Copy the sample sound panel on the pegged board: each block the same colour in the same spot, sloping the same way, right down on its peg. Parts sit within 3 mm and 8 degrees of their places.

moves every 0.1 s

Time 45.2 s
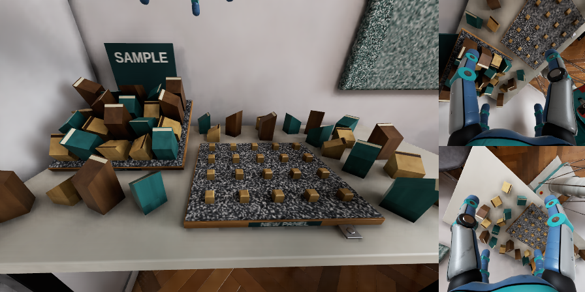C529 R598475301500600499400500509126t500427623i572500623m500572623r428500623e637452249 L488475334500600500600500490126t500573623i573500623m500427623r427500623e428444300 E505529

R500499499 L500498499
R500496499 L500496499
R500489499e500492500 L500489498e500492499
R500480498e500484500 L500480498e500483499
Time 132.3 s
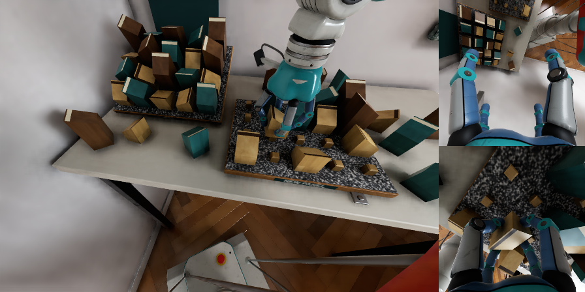C550 R534555309500600500599500483038t500475622i526500622m500526622r475500622e604486316 L463443314500600500576500435126t500573623i573500623m500427623r427500623e428413255 E477550

Rt500521490i471500484m500470484r527500487
hold
hold
R500501499
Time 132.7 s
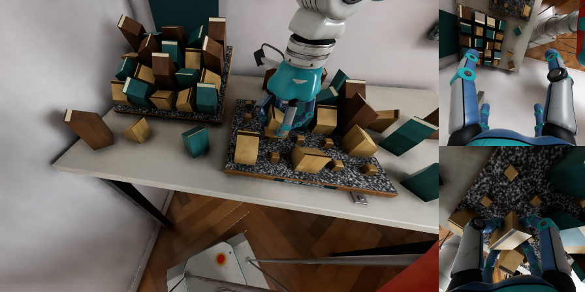C550 R534555309500600500599500483038t500475622i526500622m500526622r475500622e604485316 L463443314500600500576500435126t500573623i573500623m500427623r427500623e428413255 E477550

R500505498
R500507498t500520490i472500485m500471485r526500487
R500508498
R500509499
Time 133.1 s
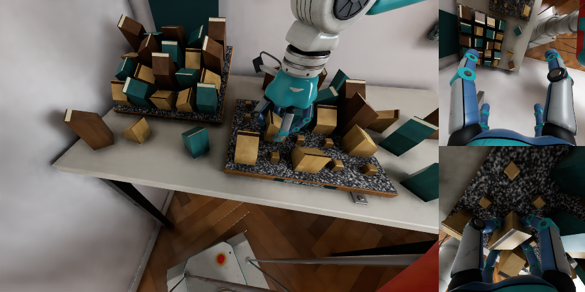C550 R534559309500600500599500483038t500475622i526500622m500526622r475500622e604487316 L463443314500600500576500435126t500573623i573500623m500427623r427500623e428413255 E477550

R500510499
R500508499
R501505499
hold
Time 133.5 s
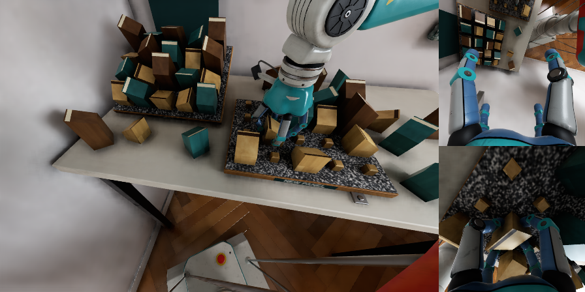C550 R534562309500600500599500483038t500475622i526500622m500526622r475500622e603490315 L463443314500600500576500435126t500573623i573500623m500427623r427500623e428413255 E477550

hold
Rt500511496i484500494m500484494r514500495
R500499499t500501500i499500500m500499500r501500500
Rt500498500i501500500m500501500r499500500
R501496499t500497500i502500500m500502500r497500500
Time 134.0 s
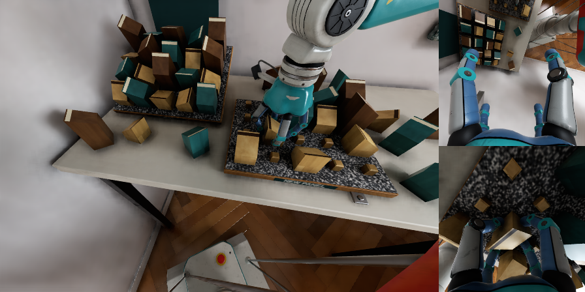C550 R534562309500600500599500483041t500473623i528500623m500528623r473500622e603490315 L463443314500600500576500435126t500573623i573500623m500427623r427500623e428413255 E477550

R501487499t500497500i503500500m500503500r497500500
R499476500t500497500i503500500m500503500r496500500
R494467500
R485465500t500497500i502500500m500503500r497500500
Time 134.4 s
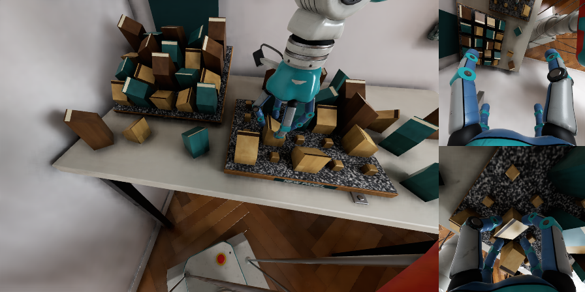C550 R533554309500600500599500483047t500470623i531500623m500531623r470500622e603485317 L463443314500600500576500435126t500573623i573500623m500427623r427500623e428413255 E477550

R467476502501502501500i502500500
R450490504501503501500t500498500r498500500
R438498505501504501500
R432499505502504502500
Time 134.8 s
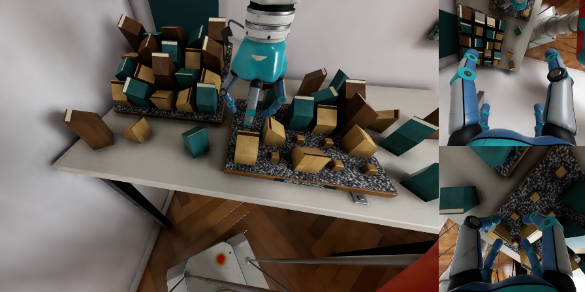C550 R513548311499600501598502479052t500467623i533500623m500533623r468500622e585487322 L463443314500600500576500435126t500573623i573500623m500427623r427500623e428413255 E477550

R430499505502504502500m500501500
R430499505502504502500r499500500
R432499505502504502500
R432499505502505502500
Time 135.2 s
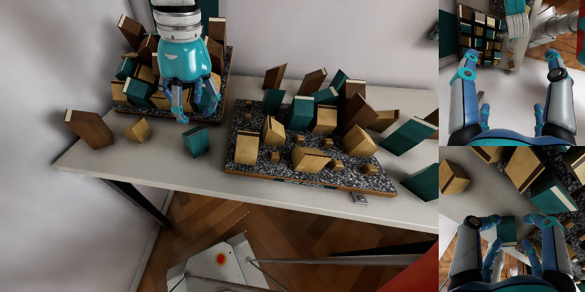C550 R483548314497600504596504474053t500467623i533500623m500533623r467500622e557490322 L463443314500600500576500435126t500573623i573500623m500427623r427500623e428413255 E477550

R431499505502505502500
R433499504502504503500
R442502504502503503500
R455507504502502502500
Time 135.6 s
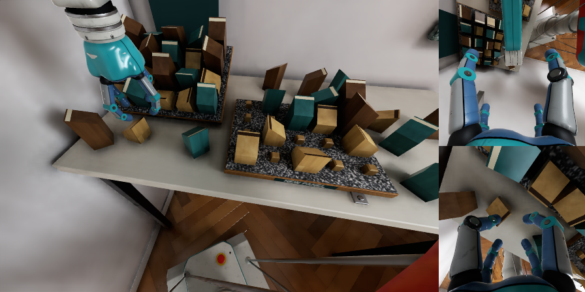C550 R455549316495600506594507468053t500467623i533500623m500533623r467500622e531488313 L463443314500600500576500435126t500573623i573500623m500427623r427500623e428413255 E477550

R474513502502502501500
R489516501
R498511501
R501504500
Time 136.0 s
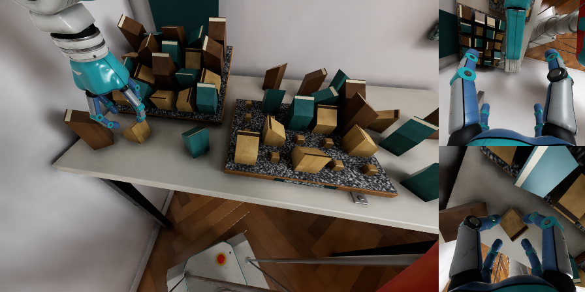C550 R448555317494600507594508466053t500467623i533500623m500533623r467500622e522490307 L463443314500600500576500435126t500573623i573500623m500427623r427500623e428413255 E477550

R501501500
hold
hold
hold
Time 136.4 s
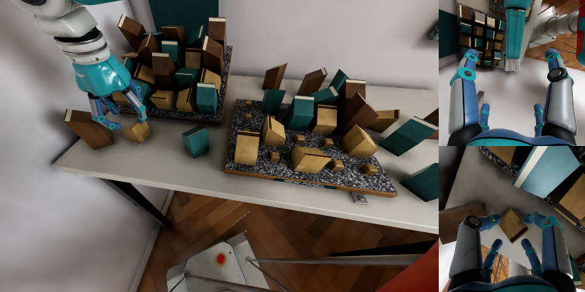C550 R448555317494600508594508466053t500467623i533500623m500533623r467500622e523490307 L463443314500600500576500435126t500573623i573500623m500427623r427500623e428413255 E477550

R501509498500499500500
R502520497
R502526498
R501524499
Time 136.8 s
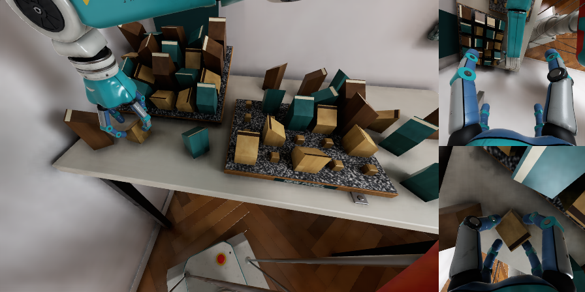C550 R449563316494600507594508467053t500467623i533500623m500533623r467500622e522493305 L463443314500600500576500435126t500573623i573500623m500427623r427500623e428413255 E477550

R500515499
hold
hold
hold
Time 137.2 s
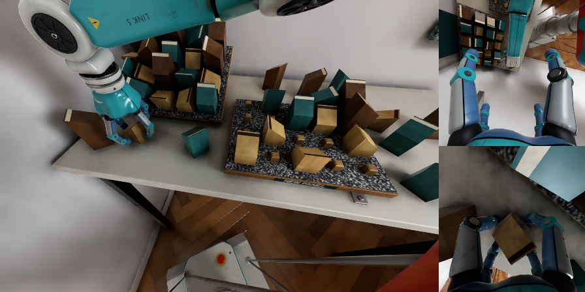C550 R449567316494600508594508467053t500467623i533500623m500533623r467500622e522495303 L463443314500600500576500435126t500573623i573500623m500427623r427500623e428413255 E477550

R500499500t500504500i495500500m500496500r504500500
hold
R500500499t500504500m500496500
Rt500504500i495500500m500496500r504500500
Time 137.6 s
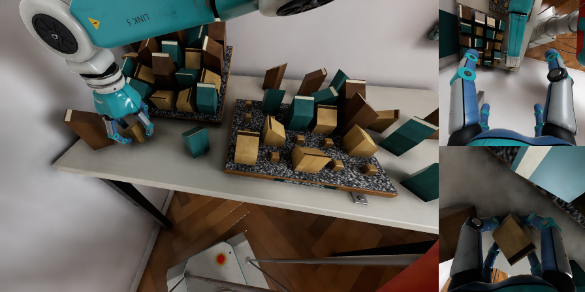C550 R449567316494600508594508467046t500471623i529500623m500530623r470500622e521495303 L463443314500600500576500435126t500573623i573500623m500427623r427500623e428413255 E477550

Rt500504500m500496500
Rm500496500r503500501
R501498499t500499500i499500500m500500501r499500501
R502495500500501500500t500511496i483500494m500484494r515500495
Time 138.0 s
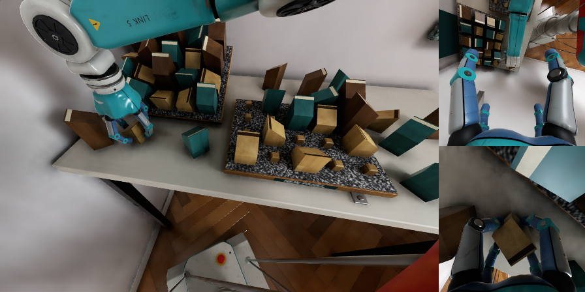C550 R449567316494600508594508467042t500473623i527500623m500528623r471500623e522495303 L463443314500600500576500435126t500573623i573500623m500427623r427500623e428413255 E477550

R511484501500506500500t500521489i469500483m500470484r530500484
R522470503500512500500t500526486i465500478m500464478r535500479
R539456506500521500500t500523489i468500481m500468482r532500482
R552448507499529500500t500521489i469500482m500469483r531500483
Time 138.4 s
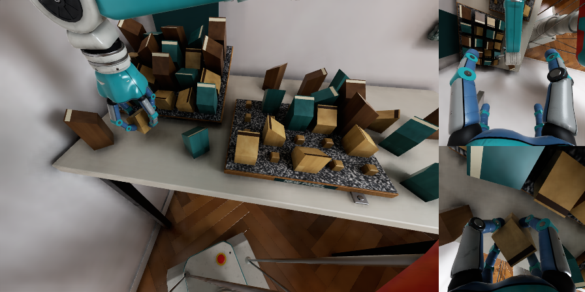C550 R458556318495600509587508451038t500475622i524500622m500526622r473500622e532492313 L463443314500600500576500435126t500573623i573500623m500427623r427500623e428413255 E477550

R562444508499535500500i470500483r530500484
R568444509499538500500t500521490
R572457510499540500500e563493517
R573478510499540499500
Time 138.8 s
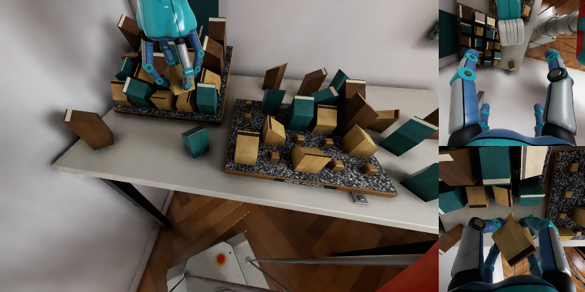C550 R486535322499600509549509413038t500475622i524500622m500526622r473500622e558486324 L463443314500600500576500435126t500573623i573500623m500427623r427500623e428413255 E477550

R573499510498540499500
R571513511498540500500
R559531509499533500500
R543545506500524500500
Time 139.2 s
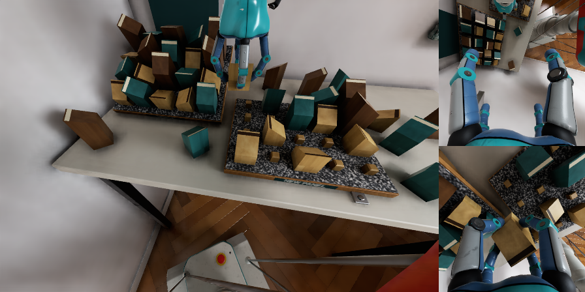C550 R514540326504600506496507400038t500475622i524500622m500526622r473500622e584490322 L463443314500600500576500435126t500573623i573500623m500427623r427500623e428413255 E477550

R525544503500514499500
R510532501
R501517500500501500500
R500506499
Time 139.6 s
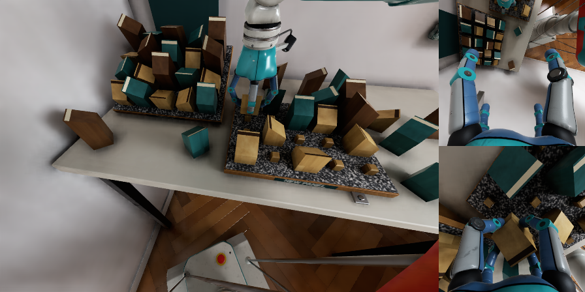C550 R521555327505600506483506402038t500475622i524500622m500526622r473500622e590497318 L463443314500600500576500435126t500573623i573500623m500427623r427500623e428413255 E477550

R500501499
hold
hold
R500504499
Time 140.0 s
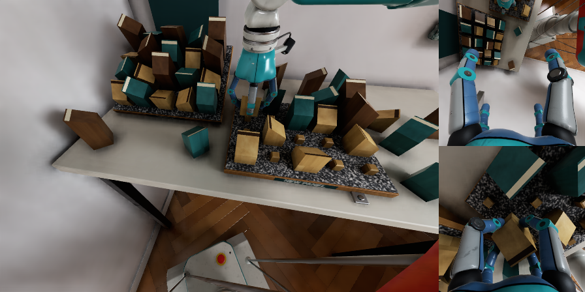C550 R521555327505600506483506402038t500475622i524500622m500526622r473500622e590497317 L463443314500600500576500435126t500573623i573500623m500427623r427500623e428413255 E477550

R500509498500499500500
R501510498
R501508499
R500509500
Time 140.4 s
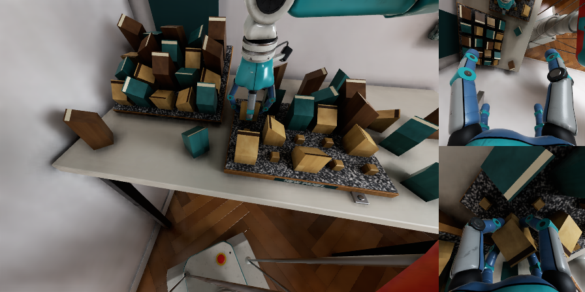C550 R521559327505600506484507402038t500475622i525500622m500526622r473500622e590499317 L463443314500600500576500435126t500573623i573500623m500427623r427500623e428413255 E477550

R500511499
R500508499
R500505499
R500502499
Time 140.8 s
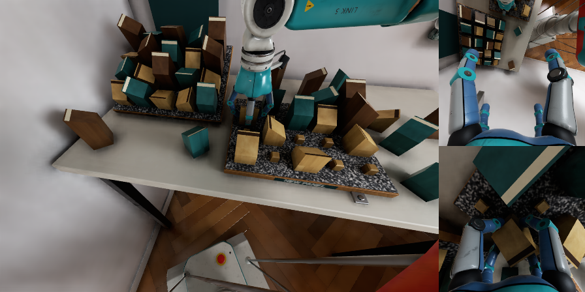C550 R521563327505600506484506402038t500475622i525500622m500526622r473500622e590501316 L463443314500600500576500435126t500573623i573500623m500427623r427500623e428413255 E477550

hold
hold
R500501499t500511496i484500494m500484494r516500494
R500500499t500499500i499500500m500499500r501500500
